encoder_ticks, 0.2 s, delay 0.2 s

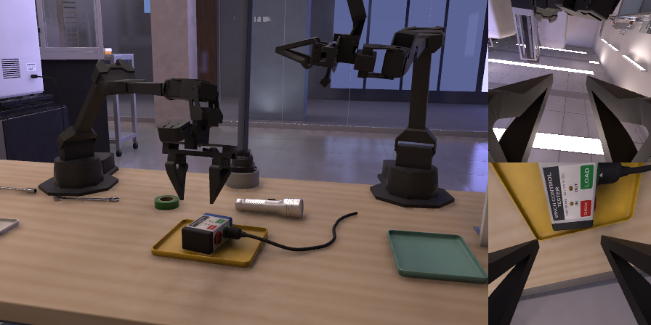R joints 51 44 45 -13 85 73, 456 -52 114, 24 -5 -97, 36 93 4, 66. L joints 24 8 91 99 78 -98, 391 111 393, -17 -98 12, 98 -18 -5, 36. Camera 1285 108 395, -97 -8 -25, -8 100 1
2629,2548,2555,1904,3014,2878,66,2317,2144,3079,3175,2931,936,36

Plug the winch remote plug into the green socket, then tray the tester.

2633,2500,2574,1904,3044,2875,66,2317,2144,3079,3175,2931,936,36
